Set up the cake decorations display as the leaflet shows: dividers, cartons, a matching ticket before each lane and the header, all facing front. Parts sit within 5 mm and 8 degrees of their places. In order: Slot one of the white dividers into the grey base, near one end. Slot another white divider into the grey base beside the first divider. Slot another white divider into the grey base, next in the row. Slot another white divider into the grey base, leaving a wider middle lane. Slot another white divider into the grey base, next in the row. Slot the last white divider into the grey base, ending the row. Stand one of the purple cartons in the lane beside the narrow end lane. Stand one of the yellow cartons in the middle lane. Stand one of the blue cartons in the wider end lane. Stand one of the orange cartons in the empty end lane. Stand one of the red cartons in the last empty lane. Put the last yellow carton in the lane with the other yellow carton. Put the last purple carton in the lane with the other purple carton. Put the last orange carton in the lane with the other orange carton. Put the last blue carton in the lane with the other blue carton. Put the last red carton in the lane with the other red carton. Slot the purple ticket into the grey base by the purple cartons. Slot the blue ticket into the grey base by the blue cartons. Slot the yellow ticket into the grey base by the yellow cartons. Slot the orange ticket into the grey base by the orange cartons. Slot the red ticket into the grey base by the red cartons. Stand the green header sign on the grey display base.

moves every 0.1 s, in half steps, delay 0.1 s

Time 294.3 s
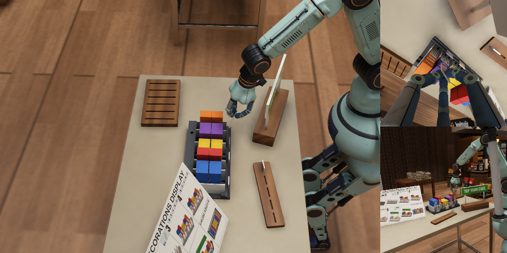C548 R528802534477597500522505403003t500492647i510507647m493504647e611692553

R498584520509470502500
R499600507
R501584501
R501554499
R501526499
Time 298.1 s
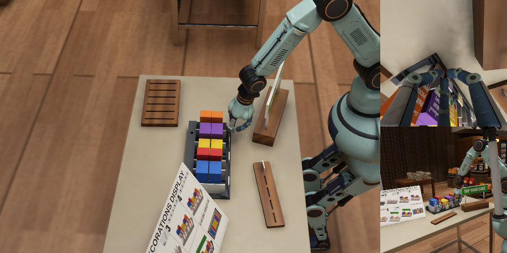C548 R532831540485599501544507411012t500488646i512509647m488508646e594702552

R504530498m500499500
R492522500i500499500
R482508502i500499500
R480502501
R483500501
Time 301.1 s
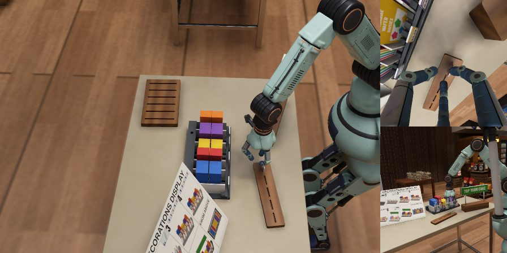C548 R551826500499600500600501501028t500478647i519511647m481511647e600702536

R521508500
R506502500499496499500
hold
hold
R499510501
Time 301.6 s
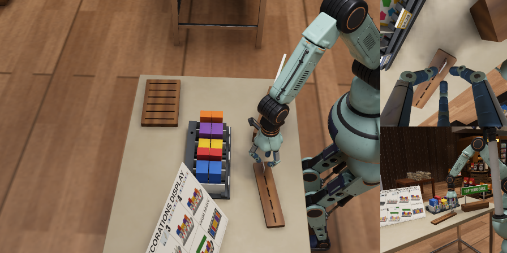C548 R555827500500600500599500511028t500478647i519511647m481511647e602700536

R499520501
R499528501501500501500
R500532500
R501526501
R501518501
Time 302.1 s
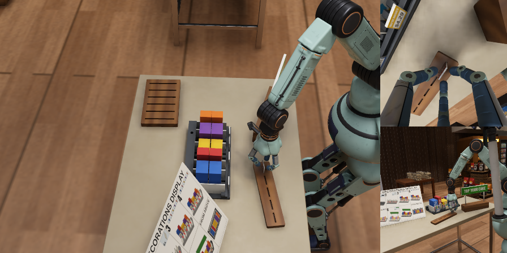C548 R555834500500600500599500511028t500478647i519511647m481511647e599703534

hold
R500502500
Rt500506500i495497500m505497500
hold
Rt500506500
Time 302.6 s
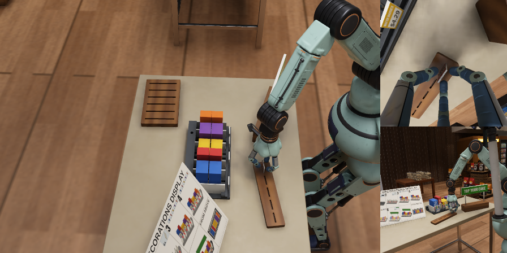C548 R555835500499600500599501511021t500482647i516510647m484510647e598704533

Rt500506500i495497500m505497500
Rt500506500i495497500m505497500
Rt500506500i495497500m505497500
Rt500506499i495497499m505497499
Rt500501499i495497499
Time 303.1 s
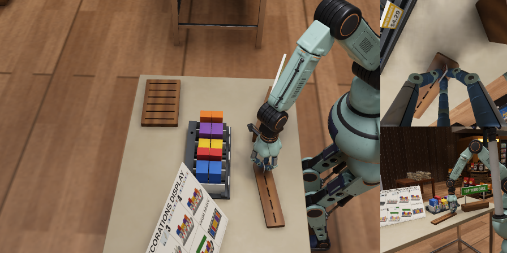C548 R555835500499600500599501511008t500489648i510507647m489506647e598704533

Ri495496499m501499499
Ri495496499
Rt500505498i498498498m503498498
Rt500507498i498498498m504497498
Ri499498498
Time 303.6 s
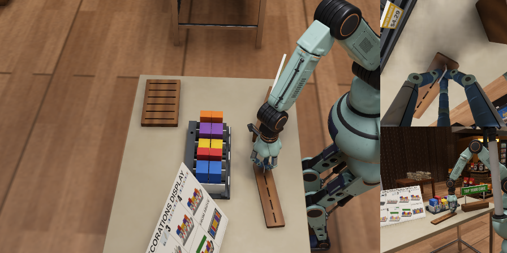C548 R555835500499600500599501511004t500489647i507505646m491506646e598704533

Rt500505498m503496498
Ri498496498
hold
hold
R500496500
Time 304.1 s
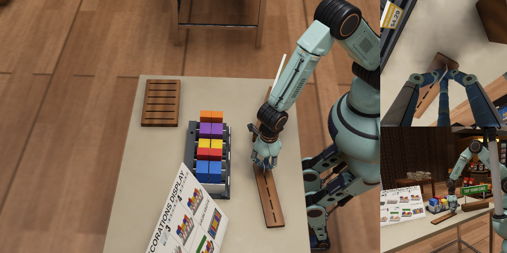C548 R555835500499600500599501511003t500490647i507506646m492506646e598704533

R500492500
R500484500
R499478499
R491476498
R481474497500504500500
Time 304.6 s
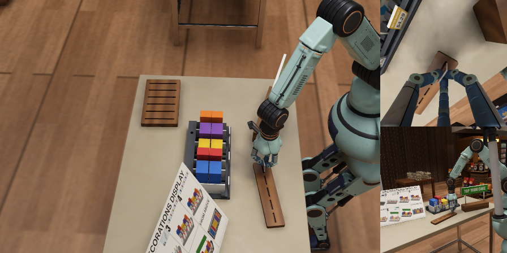C548 R554831500499600500599501511003t500490647i507506646m492506646e600702534

R467478492499514501500
R457486488500530503500
R463492491499556504500i499496499m502496499
R476498494497578506500
R484500497496590510500
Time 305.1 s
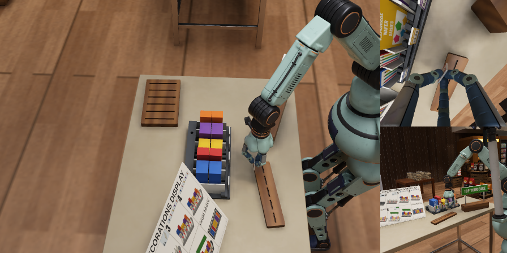C548 R545827498496600500596504471004t500490647i507505646m492505646e598703534

R489500498495594509500
R490498496492594509500
R490500496492596509500
R490500496490596508500
R489500498488596508500
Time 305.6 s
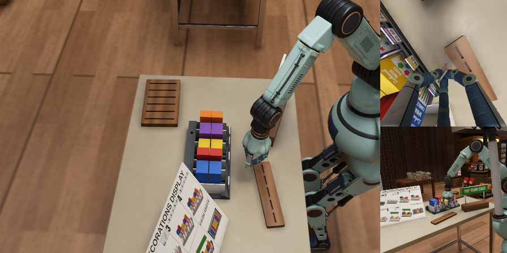C548 R542827497488599500536504407003t500489647i507505646m492505646e599703534

R489500498486596509500
R490500496486596509500
R490500496485596508500
R489502498482594508500
R490500499479594508500
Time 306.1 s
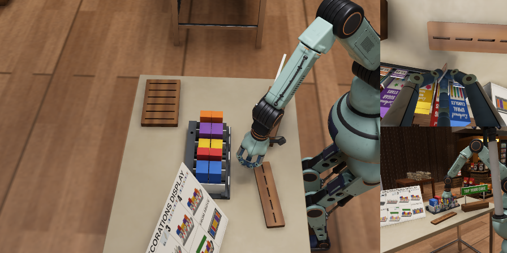C548 R539827496481598500456492411003t500489647i507505646m492505646e599703533

R491500498479594508500
R490500496479594508500
R486500495476592508500
R474500493479576508500
R463500491483560507500
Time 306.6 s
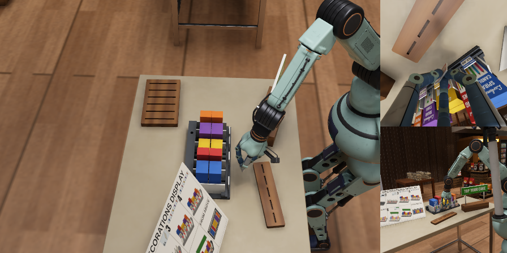C548 R534827495473596500405473485003t500489647i507505646m492505646e598704532

R458500490489536503500
R464500492496514502500
R479500497
R493500499
hold
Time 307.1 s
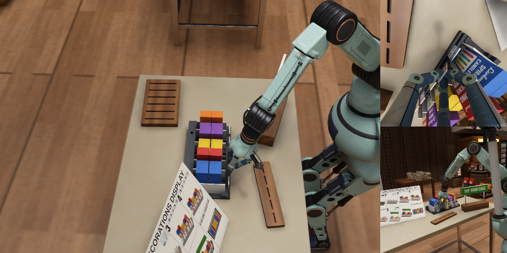C548 R527827494471596500404471502003t500489647i507505646m492505646e595707531

hold
R501506501500502500500
R501512501497502500500
R502518504497502500500
R500520506
R499520501500502500500
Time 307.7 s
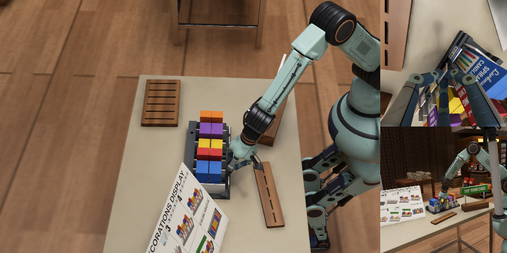C548 R527830494471596500404471504003t500489647i507505646m492505646e594708531

R497516500
R496510499
R494506500
R492502500
R489500501
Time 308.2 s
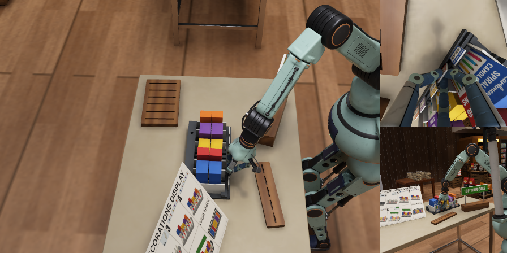C548 R526833494471596500404471504003t500489647i507505646m492505646e592710530

R492504500
R494506500
R494506500
R496506502
R497506500
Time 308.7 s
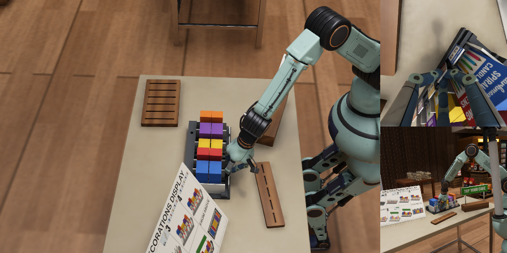C548 R524834494471596500404471505003t500489648i507504646m492504646e591711530

R497504500t500507497i500497499m501499499
hold
hold
R499502501t500503499i500499500m500499500
R500502500t500499500i499500500m500500501
Rt500498500i502501500m498501500
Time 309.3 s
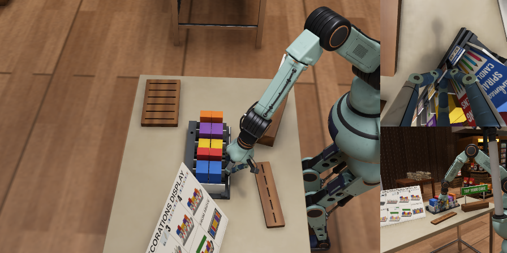C548 R524834494471596500404471505003t500489648i508505646m492504646e591711529

R500502500t500496500i504502500m496502500
R501492501501500499500
R501480501504502498500
R507478501504502490500t500499500m497501500
R518482500500500482500m498501500
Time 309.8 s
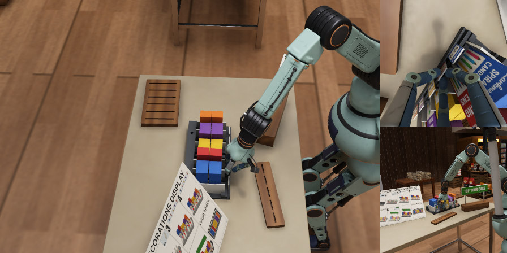C548 R525831495473596502404472505012t500484648i511507647m489506646e592710530

R528494498499500475500t500500499i501500500m499501500
R531506498499500475500t500501499
R520522499499500483500
R504530498
R490524499t500501500
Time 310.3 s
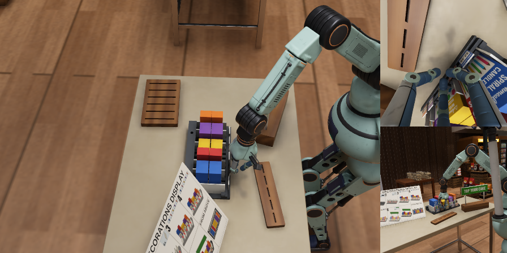C548 R531832494490599501401490505013t500485647i512507647m488507646e591711530

R482508502
R482502502
R483500501
R487500499
Ri500501500
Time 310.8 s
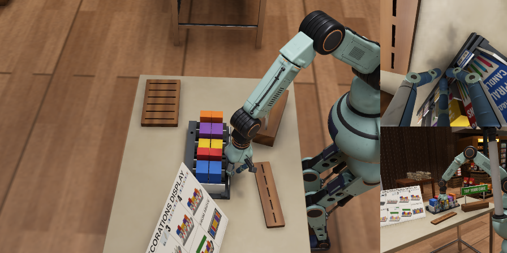C548 R527835495490600501401490505012t500486647i512505646m488507646e587715529

R497500500
R499498501i501504501
R508486500m501501501
R517468502i501505501m501502501
R517444520i500502500m500501500
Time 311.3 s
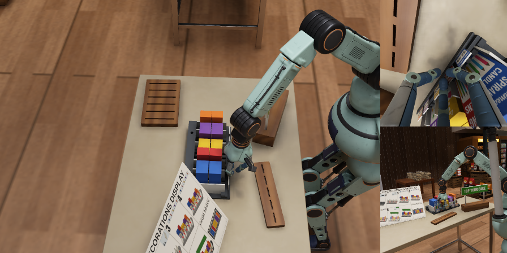C548 R528833495490600501401490505013t500486647i512507647m488507647e588714530

R513430536i500499500
R507452528
R502484510
hold
R499500499m500499500
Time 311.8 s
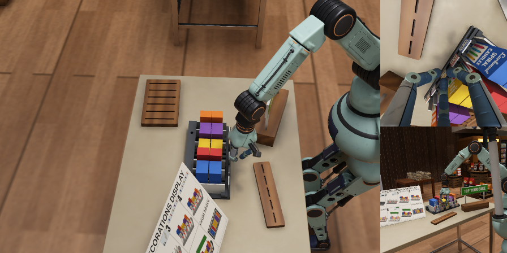C548 R530822500490600501401490505013t500486647i513507647m488508646e595706535

R500496503500502500500t500494500i505503500m495502500
R505482510499514499500t500488500i510506500m490505500
R511464518497532497500
R517434532496556499500
R524408545494576497500
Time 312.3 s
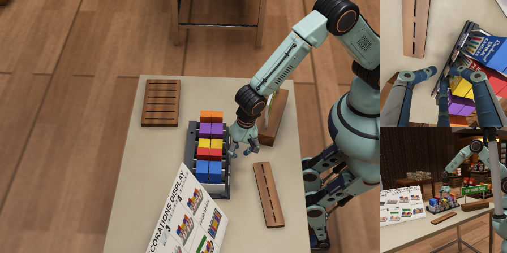C548 R532816503491600501403491523032t500475647i521512647m479512646e597703537

R530396554493588496500
R531394555493592496500
R536404562496596496500
R542424573497596495500
R549454587497594495500
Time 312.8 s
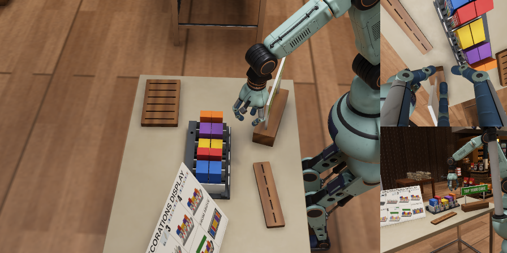C548 R542787521495600500462498593036t500474647i522513647m478513646e618689552

R555478600496594496500
R560494607497592495500
R563500610500592494500
R561500609500592494500
R556500599501586496500
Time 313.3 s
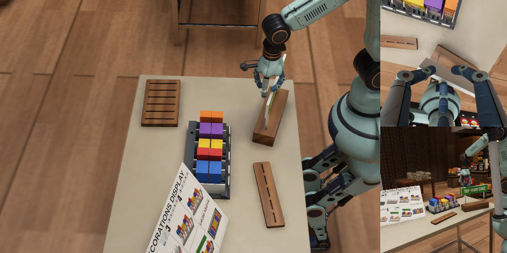C548 R559784549498600499547502588036t500474647i522513647m478513646e637684561

R544502577501566496500
R528502549503542497500
R511500523503520497500
R502500507
hold
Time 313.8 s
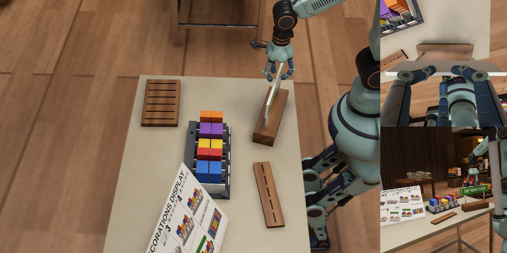C548 R565784561500600499575500566036t500474647i522513647m478513646e643683561

hold
R503508503
R503518505501500501500
R503530505
R502538504501498501500
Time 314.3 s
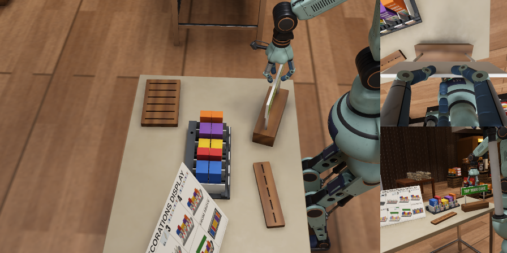C548 R566787562500600500575500566036t500474647i522513647m478513646e643683561

R501532501
R500520500
hold
R500502500
Rt500506500i495497500m504498500
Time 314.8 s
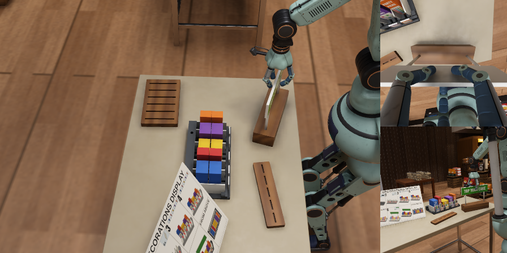C548 R566793562499600501575500567036t500474647i522513647m478513646e639683561

hold
Rt500506500m504498500
Rt500506500i495497500m504498500
Rt500506500i495497500m504498500
Rt500506500i495497500m504498500
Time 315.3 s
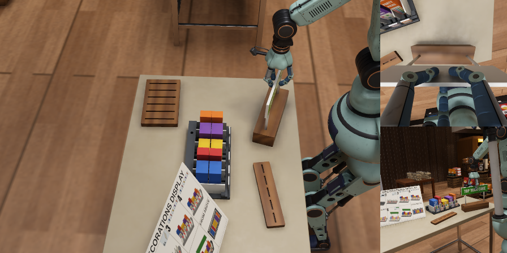C548 R566793562499600501575500567021t500483647i516509647m483510647e639683561

Rt500506500i495497500m504498500
Rt500506500i495497500m504498500
Rt500506500i495497500m501500500
Rt500507499i494497499m500500499
Rt500507499i498499499m500500499
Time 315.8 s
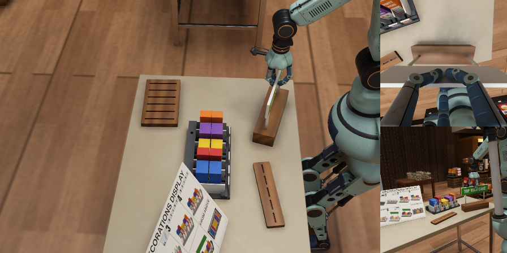C548 R566793562499600501575500566011t500489648i510506647m485509647e639683561

Rt500506496i493496496m509494496
Rt500510493i487493491m516490492
Rt500510493m517490492
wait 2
R500492500i488494493m516491491
R500484500t500511494m516490491
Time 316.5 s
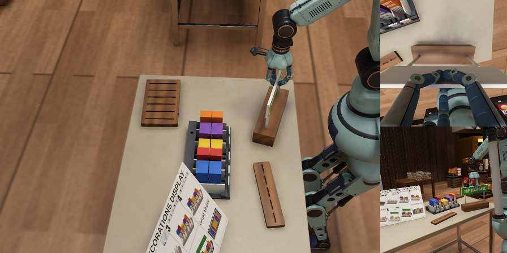C548 R566793562500600501575500566005t500492646i506503645m485509647e639683561

R500468500i488494492m517490491
R500454500i487494492
R500448500m517490490
R499448499t500513493i485493490m519489489
R491452495t500514492i484492489m520488488
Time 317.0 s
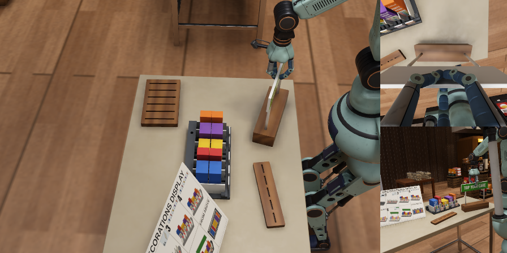C548 R566782562499600501575500566005t500492646i506502645m485509647e646683561

R482460490500498500500
R458464475499492499500
R430466461500486497500
R411468450501484499500
R409470448500484500500
